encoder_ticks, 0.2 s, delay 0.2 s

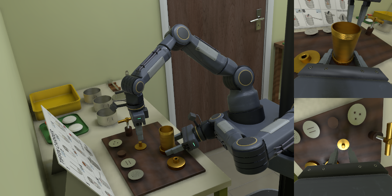R joints 4 46 20 73 -36 71 36, 571 -177 75, 0 0 -100, -19 -98 0, 32. L joints 13 86 55 121 13 -79 99, 482 -96 30, 84 -39 -39, -42 -91 0, 67. Torso joints 456. Base. Camera 933 917 786, -32 -84 -43, -91 40 -10
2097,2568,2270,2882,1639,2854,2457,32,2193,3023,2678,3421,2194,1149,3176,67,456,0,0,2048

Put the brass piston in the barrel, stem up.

2101,2571,2272,2880,1638,2852,2441,32,2194,3025,2678,3420,2198,1152,3177,56,456,0,0,2048
